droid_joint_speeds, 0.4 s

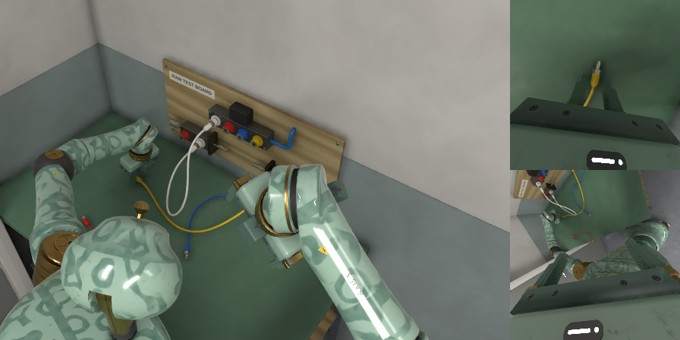R joints 145 29 -66 96 -82 111 -127, 329 -29 1326, 12 52 -85, 4 -86 -51, 110. L joints 77 77 -82 66 -130 88 69, 438 678 805, -5 26 -96, 98 20 0, 28. Torso joints 248. Base. Camera 8 -418 1943, 45 55 -70, 79 -61 2

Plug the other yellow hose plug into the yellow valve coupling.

[0.00, -0.01, 0.00, -0.01, 0.00, 0.00, 0.00, 0.00, -0.08, -0.05, 0.00, -0.10, 0.07, -0.11, 0.00, 0.74, 0.000, 0.000, 0.000, 0.000]
